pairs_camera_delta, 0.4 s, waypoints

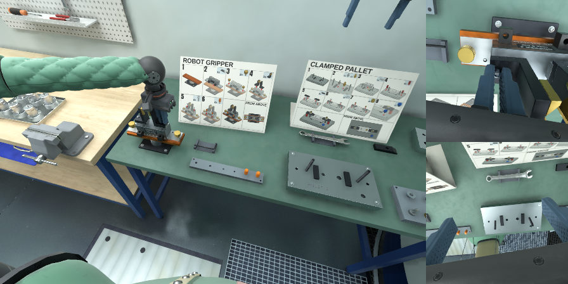R 463 -356 597, 0 65 76, 99 11 -10, 110. L -195 -87 782, 0 65 76, -92 -30 25, 8. Base. Head 8 49. Camera 1556, 0 -64 -76

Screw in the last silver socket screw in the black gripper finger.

R: position x=+0 y=+0 z=+0 rotation rx=+0.1 ry=+0.0 rz=+0.0 | L: position x=+0 y=-1 z=-1 rotation rx=-0.1 ry=+17.6 rz=+20.2 grip=-8 | base forward=+0 left=+0 turn_left=-0.1 | head pan=+0.0 tilt=-0.1
